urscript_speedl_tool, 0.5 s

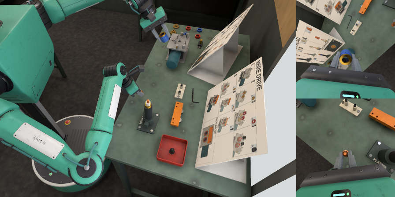R -54 709 598, 43 88 21, 46 -1 -89, 17. L 64 512 769, 52 85 -8, -86 51 -7, 35. Camera 762, -2 78 62, 100 2 0

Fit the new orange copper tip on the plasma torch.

speedl(in_tool([0.069, 0.084, -0.158, -0.10, 0.00, 0.19]), a=5) # right
rq_move(255) # right
speedl(in_tool([0.000, 0.000, 0.000, 0.00, 0.00, 0.00]), a=5) # left
rq_move(197) # left
